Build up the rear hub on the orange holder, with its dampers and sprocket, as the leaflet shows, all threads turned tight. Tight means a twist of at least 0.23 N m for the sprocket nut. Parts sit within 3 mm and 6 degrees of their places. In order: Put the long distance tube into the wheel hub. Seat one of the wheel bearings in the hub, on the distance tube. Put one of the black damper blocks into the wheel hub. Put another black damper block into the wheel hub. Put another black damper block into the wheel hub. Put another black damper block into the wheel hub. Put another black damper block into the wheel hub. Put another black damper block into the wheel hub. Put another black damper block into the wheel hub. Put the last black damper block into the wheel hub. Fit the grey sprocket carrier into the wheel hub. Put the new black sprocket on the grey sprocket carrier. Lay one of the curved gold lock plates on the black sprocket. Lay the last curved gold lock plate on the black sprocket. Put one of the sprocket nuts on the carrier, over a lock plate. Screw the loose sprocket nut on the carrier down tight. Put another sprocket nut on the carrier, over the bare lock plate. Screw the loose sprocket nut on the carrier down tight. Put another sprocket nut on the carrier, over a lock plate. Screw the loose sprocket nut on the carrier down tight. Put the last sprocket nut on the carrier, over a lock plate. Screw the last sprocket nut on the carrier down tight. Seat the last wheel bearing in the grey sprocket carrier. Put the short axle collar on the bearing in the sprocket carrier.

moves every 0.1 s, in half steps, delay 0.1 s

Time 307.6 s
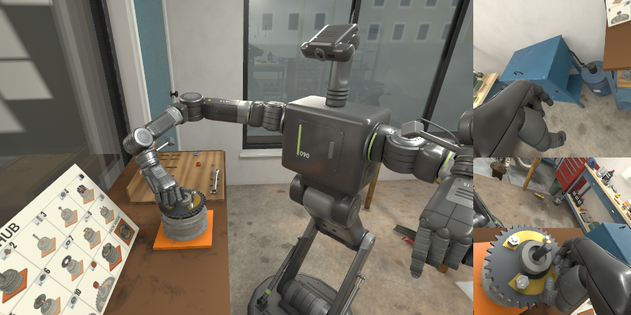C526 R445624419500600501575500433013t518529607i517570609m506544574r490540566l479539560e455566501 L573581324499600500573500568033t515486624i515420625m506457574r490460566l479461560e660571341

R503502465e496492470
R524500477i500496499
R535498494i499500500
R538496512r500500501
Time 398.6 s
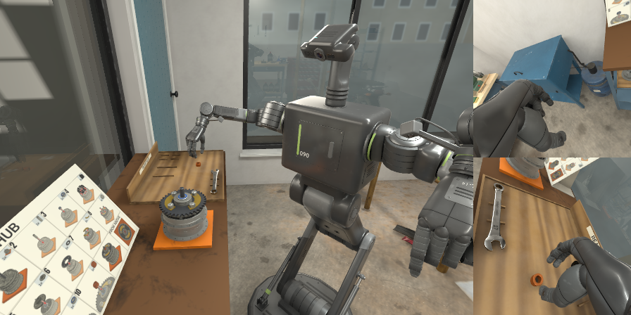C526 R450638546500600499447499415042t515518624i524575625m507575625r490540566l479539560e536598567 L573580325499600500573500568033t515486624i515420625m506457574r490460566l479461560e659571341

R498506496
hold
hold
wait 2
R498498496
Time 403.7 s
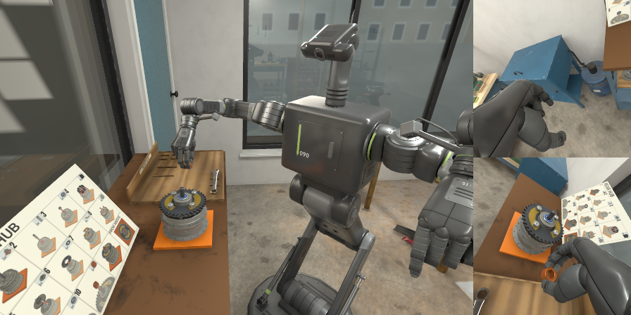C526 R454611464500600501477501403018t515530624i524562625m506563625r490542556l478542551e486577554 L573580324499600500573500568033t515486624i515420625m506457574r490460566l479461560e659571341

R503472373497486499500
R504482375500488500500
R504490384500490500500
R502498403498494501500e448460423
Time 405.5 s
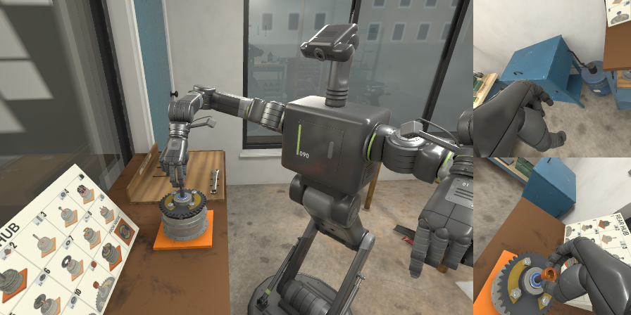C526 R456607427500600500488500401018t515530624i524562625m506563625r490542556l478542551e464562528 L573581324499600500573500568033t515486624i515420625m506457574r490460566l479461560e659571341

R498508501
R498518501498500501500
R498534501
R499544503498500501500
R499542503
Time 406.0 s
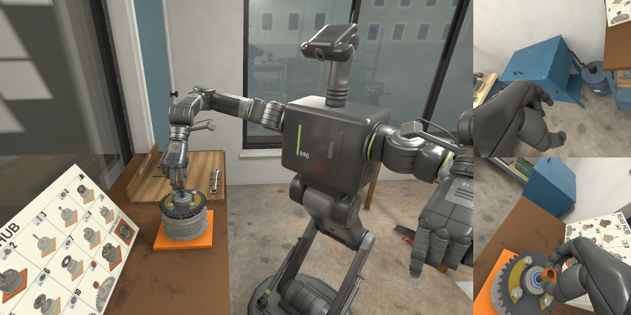C526 R455611427499600500488500401018t515530624i524562625m506563625r490542556l478542551e464564529 L573581324499600500573500568033t515486624i515420625m506457574r490460566l479461560e659571341

R500530500
R500516500
hold
hold
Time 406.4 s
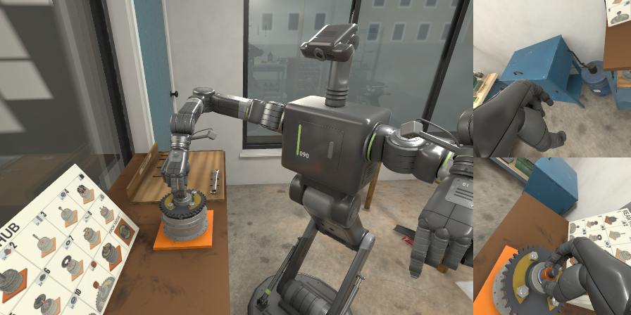C526 R456617427499600499488499401018t515530624i524562625m506563625r490542556l478542551e464565529 L573581324499600500573500568033t515486624i515420625m506457574r490460566l479461560e659571341

hold
Rt501508498i499496499m500496498
Rt500499500i500499500m500499500
Ri500501500m500501500
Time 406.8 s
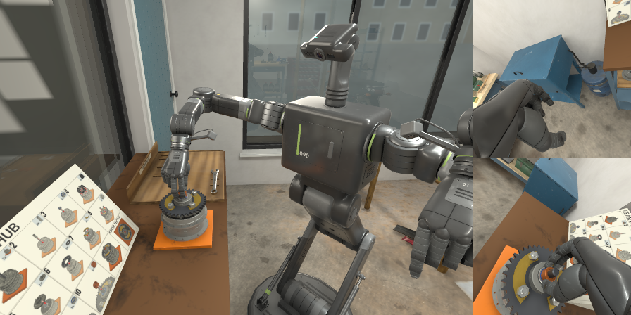C526 R456617427499600499488499401020t515529624i524563625m506564625r490542556l478542551e464565529 L573581324499600500573500568033t515486624i515420625m506457574r490460566l479461560e659571341

Rt500499500i500502500m500502500
Rt500499500i500502500m500502500
Rt500498500i500503500m500503500
Rt500495500i500505500m500505500r500500503l500499503
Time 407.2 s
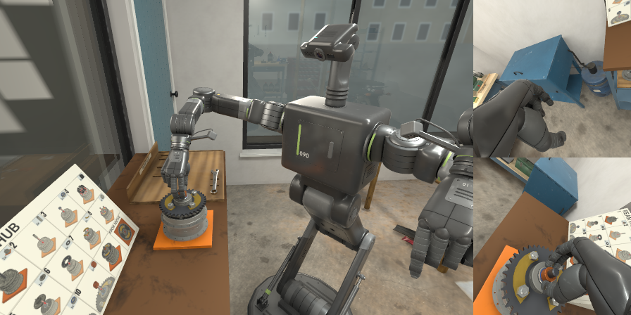C526 R456617427499600499488499401024t515527624i524566625m506566625r490542556l478542551e464565529 L573581324499600500573500568033t515486624i515420625m506457574r490460566l479461560e659571341

Rt500496500i500505500r500499504
Rm500503500r500497505l501498506
Rr500499505
Rr500500504l500500503
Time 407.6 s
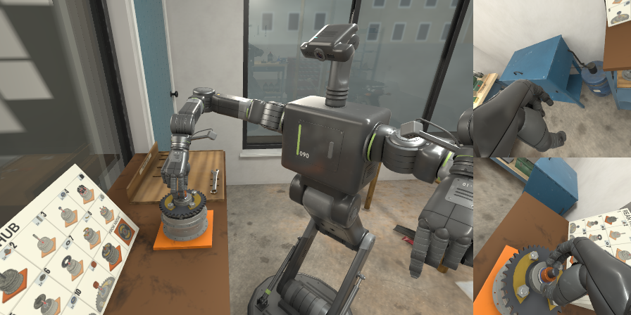C526 R456617427499600499488499401033t515523624i524570625m506571625r490540562l479539557e464565529 L573581324499600500573500568033t515486624i515420625m506457574r490460566l479461560e659571341

Rr500501503l500500502
Rr500500502l500500502
Rr500500502
hold
R500496500t500497500i500503500m500503500
R500482500t500491500i500509500m500508500
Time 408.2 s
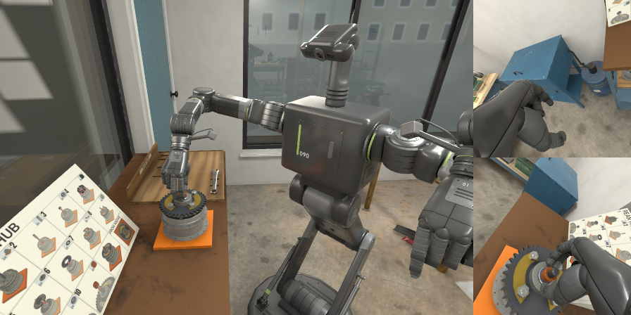C526 R456617427499600499488499401034t515522624i524571625m506571625r490540566l478540559e464565529 L573581324499600500573500568033t515486624i515420625m506457574r490460566l479461560e659571341

R499462503t500486500i500514500m500513500
R501434515t500485500i500515500m500515500
R506412535
R514408569
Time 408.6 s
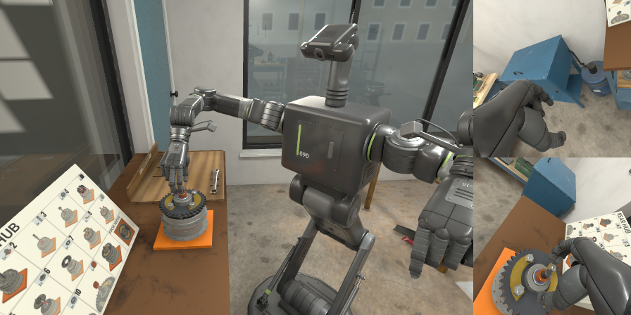C526 R456605430499600499487499401067t515506624i524588626m506588626r490540566l478540559e466564532 L573581324499600500573500568033t515486624i515420625m506457574r490460566l479461560e659571341

R521420599t500498500
R523436614l500499500
R523446609
R518462580
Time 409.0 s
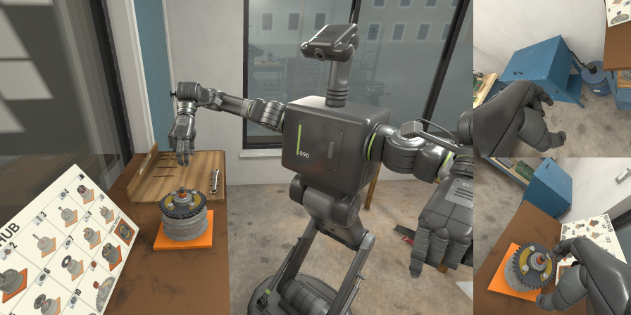C526 R460591450499600498487498401070t515504624i524589626m506589625r490540566l478539559e477570546 L573580324499600500573500568033t515486624i515420625m506457574r490460566l479461560e660571341

R510474551
R504488521
R500496504
hold
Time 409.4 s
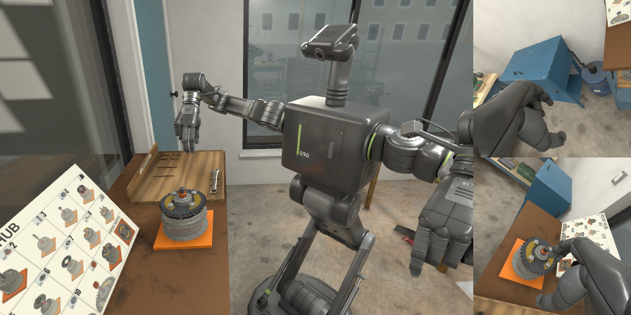C526 R462588457499600499488499401070t515504624i524589626m506589625r490540566l478539559e480573549 L573581324499600500573500568033t515486624i515420625m506457574r490460566l479461560e660571341

hold
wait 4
R496500497
hold
hold
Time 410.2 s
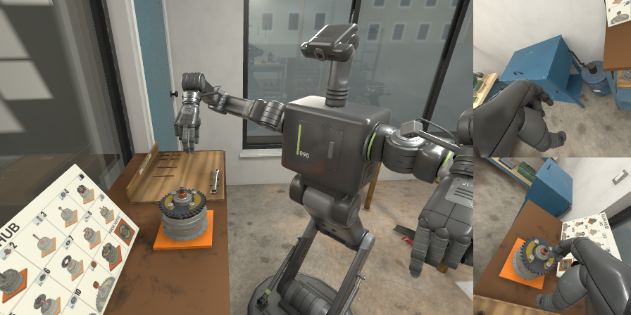C526 R462588457499600499488499401070t515504624i524589626m506589625r490540566l478539559e480573549 L573581324499600500573500568033t515486624i515420625m506457574r490460566l479461560e659571341

hold
hold
hold
hold
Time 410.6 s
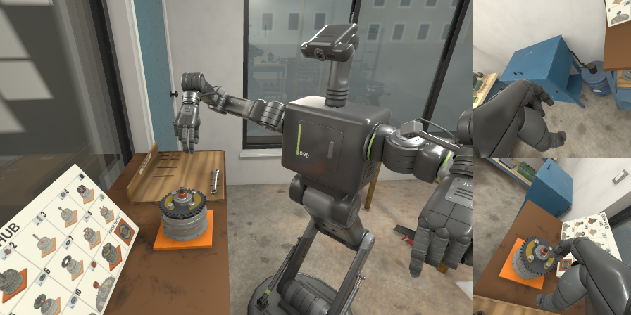C526 R462588457499600499488499401070t515504624i524589626m506589625r490540566l478539559e480573549 L573581324499600500573500568033t515486624i515420625m506457574r490460566l479461560e659571341

hold
hold
hold
hold
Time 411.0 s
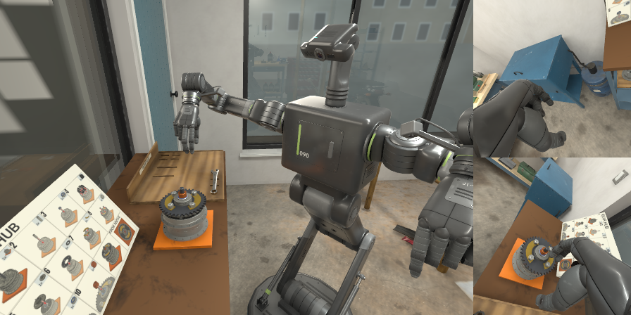C526 R462588457499600499488499401070t515504624i524589626m506589625r490540566l478539559e480573549 L573581324499600500573500568033t515486624i515420625m506457574r490460566l479461560e659571341

done
